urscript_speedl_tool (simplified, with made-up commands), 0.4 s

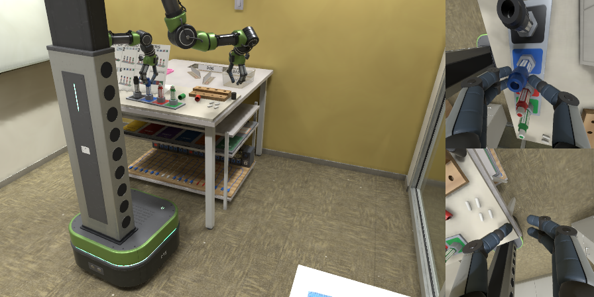R 78 500 1768, 0 100 0, 75 0 -67, 24, tips 0 -21 145, 12 20 147, -12 20 147. L -407 557 1935, -15 97 -20, 57 24 78, 27, tips 0 23 144, 12 -22 147, -12 -21 147. Base. Camera 1437, 1 45 89, 100 -2 0

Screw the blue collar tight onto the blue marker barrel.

right: speedl(in_tool([0.000, 0.000, 0.000, 0.00, 0.00, 0.00]), a=5)
right: rq_move(207)
right: set_thumb([0.000, 0.000, 0.000])
right: set_index([0.000, 0.000, 0.000])
right: set_middle([0.000, 0.000, 0.000])
left: speedl(in_tool([0.005, -0.004, -0.001, 0.01, -0.39, -1.53]), a=5)
left: rq_move(188)
left: set_thumb([0.000, 0.002, 0.002])
left: set_index([0.000, -0.002, 0.000])
left: set_middle([0.000, -0.007, 0.000])
set_base([0.000, 0.000, 0.000])
